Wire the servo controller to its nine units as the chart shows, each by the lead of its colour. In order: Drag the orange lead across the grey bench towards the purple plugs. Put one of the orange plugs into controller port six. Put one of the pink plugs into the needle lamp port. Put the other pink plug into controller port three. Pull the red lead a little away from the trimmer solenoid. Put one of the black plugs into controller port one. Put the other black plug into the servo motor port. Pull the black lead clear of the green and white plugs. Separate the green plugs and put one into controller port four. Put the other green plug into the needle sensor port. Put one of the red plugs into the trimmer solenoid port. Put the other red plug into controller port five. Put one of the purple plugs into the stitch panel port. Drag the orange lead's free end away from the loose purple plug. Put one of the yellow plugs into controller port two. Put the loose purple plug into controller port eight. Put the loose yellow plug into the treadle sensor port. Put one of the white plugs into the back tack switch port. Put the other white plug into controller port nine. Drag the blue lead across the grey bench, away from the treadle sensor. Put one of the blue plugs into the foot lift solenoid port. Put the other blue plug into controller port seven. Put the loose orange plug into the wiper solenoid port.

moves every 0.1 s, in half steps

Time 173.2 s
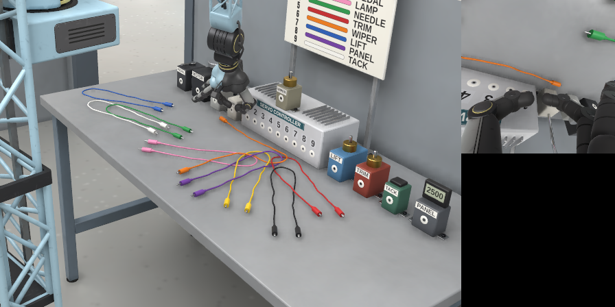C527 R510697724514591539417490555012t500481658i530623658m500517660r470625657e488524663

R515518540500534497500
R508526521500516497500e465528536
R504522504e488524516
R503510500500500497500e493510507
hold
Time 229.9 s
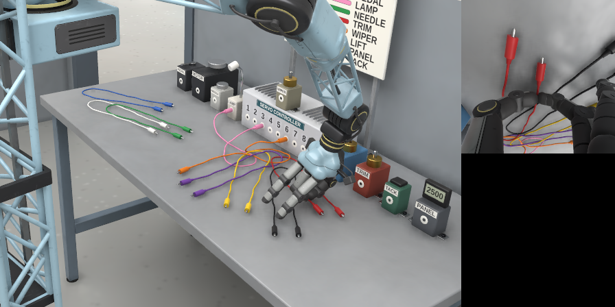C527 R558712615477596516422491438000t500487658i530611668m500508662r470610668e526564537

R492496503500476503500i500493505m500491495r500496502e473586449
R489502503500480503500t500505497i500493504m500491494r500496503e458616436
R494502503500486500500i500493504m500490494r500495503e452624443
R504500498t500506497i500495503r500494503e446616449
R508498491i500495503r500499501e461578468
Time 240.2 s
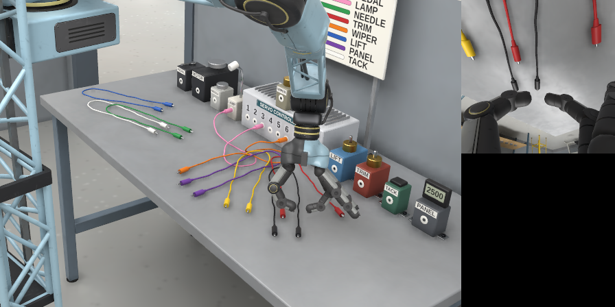C527 R550702583499596473599496485022t500476658i530625657m500521660r470625657e521557523

Re518448546
Re520438556
R503496503501500499500e519444557
Re510464536
R501498499
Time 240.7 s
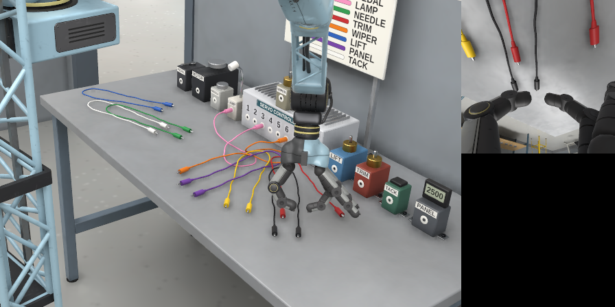C527 R550702583500596473599496485022t500476658i530625657m500521660r470625657e525545535

hold
hold
hold
R500502500
R499510499500502500500
R499522499500504500500
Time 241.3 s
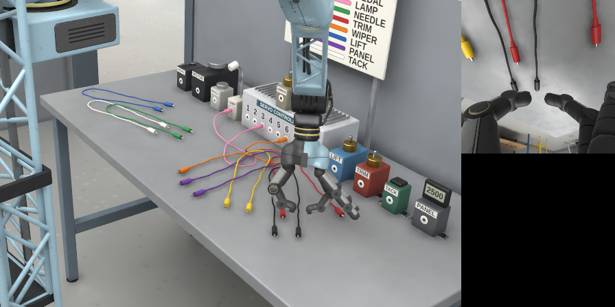C527 R550703583499596473599496484022t500476658i530625657m500521660r470625657e525545535

R498536496499508501500
R498546496499510501500e505542507
R497548497e506544503
R498542496e501536501
R500530497500502497500e503526505
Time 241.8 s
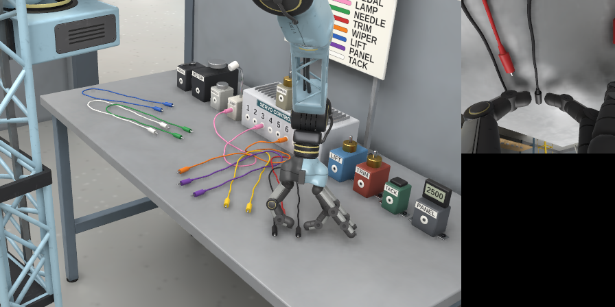C527 R550714581497596473598497479022t500476658i530625657m500521660r470625657e526555536

R500520500
hold
hold
hold
Rt500502501m500496500
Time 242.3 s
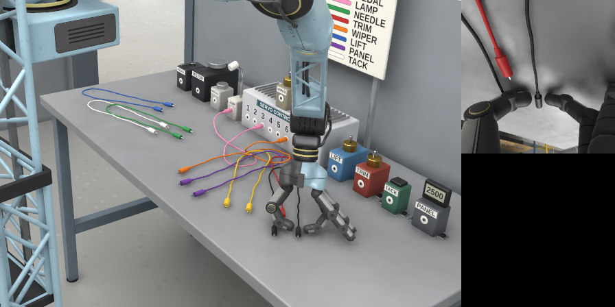C527 R550716582497596473597496478021t500477657i530625657m500521660r470625657e526556537

Rt500504501m500495500
R500504500m500495500
R500506500t500504501m500495500
R501506499m500495500
R501508499t500502501m500495500
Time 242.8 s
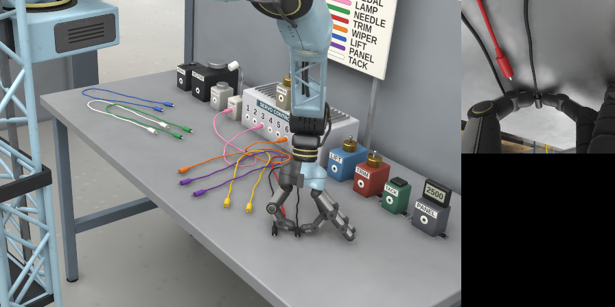C527 R549716582497596473597497478010t500481657i530625657m500515660r470625657e526556537

Rt500498501m500499500
R501506499t500503498i500498502m500492495r500498502
Rt500509495i500494505m500483490r500495505
Rt500513493i500493506m500477485r500491508
Ri500492507m500479487r500491507
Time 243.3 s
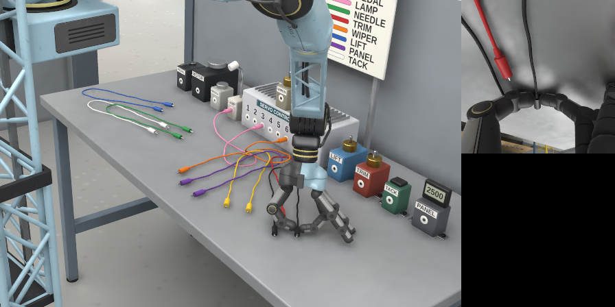C527 R550716582498596473597496478006t500482655i530624658m500512659r470619662e526557537

Rt500514494m500478486r500492506
Rr500492506
Ri500490508r500492505
Ri500503497m500477485r500508494
Ri500506495m500485491
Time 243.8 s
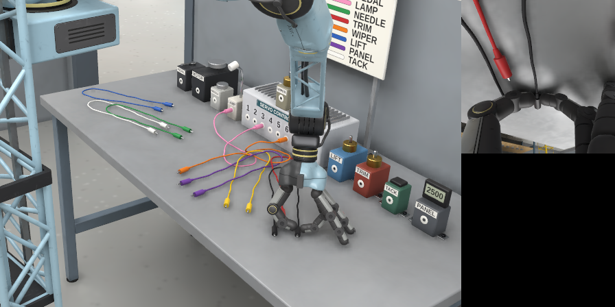C527 R550716582499596473597495478006t500483656i530623659m500513659r470614666e526556537

Ri500507494r500512491
Ri500502498r500507494
R499504499500500503500r500505495
Ri500497503m500483491r500505495
Rt500511494i500497503r500505495
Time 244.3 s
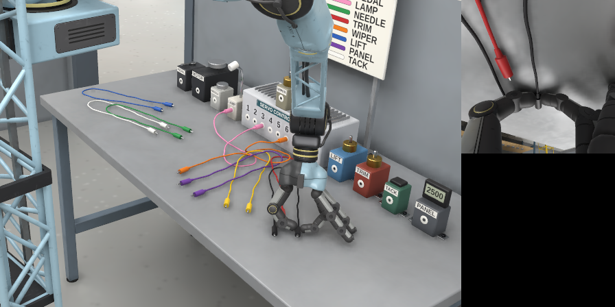C527 R550716582497596473597497478006t500484656i530626656m500514659r470622660e526556537

hold
hold
hold
R500500497t500506497i500500501m500491496r500502498
R499498499t500501500m500499500r500500501
Rt500499500m500501500
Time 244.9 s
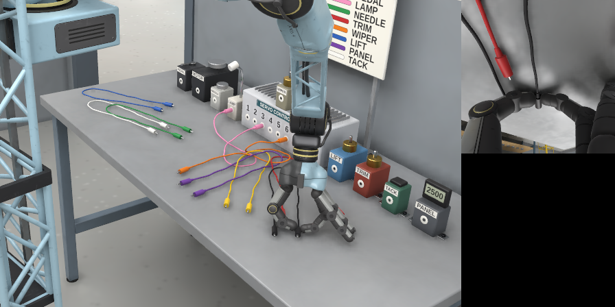C527 R550716582497596473597496478007t500484656i530623658m500515660r470622659e526556537

R500500500i500502498
Rt500499499i500502498m500500499
Rt500498499m500500499
Rt500494500m500505499
Rt500492501i500505495m500507500r500502498
Rt500494501i500506494r500503497
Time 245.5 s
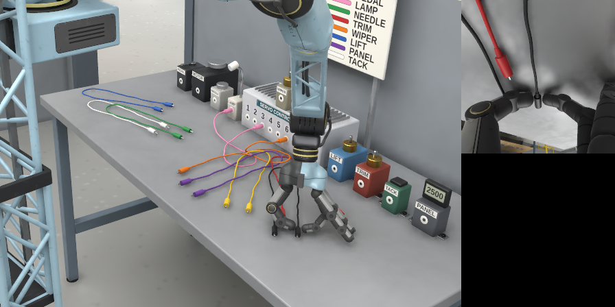C527 R550716582498596473597496478017t500479656i530623659m500519659r470621660e526556537

Rt500497502i500507493m500503501
R500502500506500500500i500503497r500504496
R500502500510500498500
R500502500510500498500i500501499r500505496
hold
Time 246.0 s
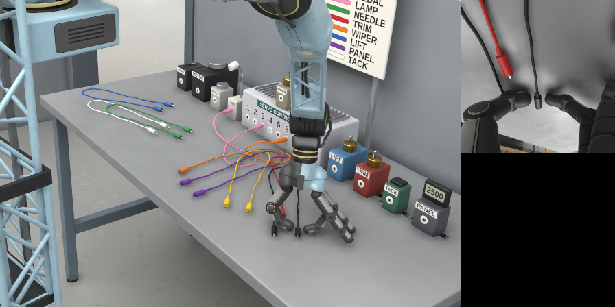C527 R550716582498598478597497478022t500476657i530624658m500522660r470622660e525556534

Rt500500502i500502498
Ri500502498r500501499
Ri500501499m500499500
Rt500503501m500496500
R500504500t500504500m500495500
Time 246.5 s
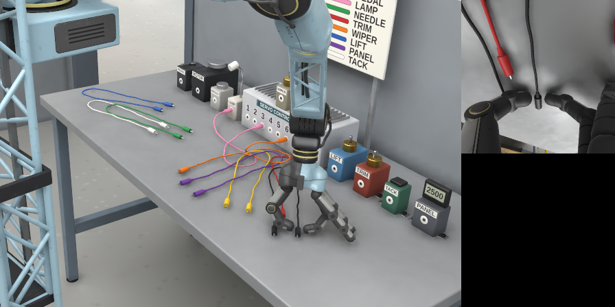C527 R550716582498598479597497478020t500477658i530623658m500521660r470625657e525556533

R500506497m500495500
R500510497t500503500m500495500
R501512499t500502501m500495500
R500512500t500502501m500495500
R500512500500500500500t500498501m500500501e498512496
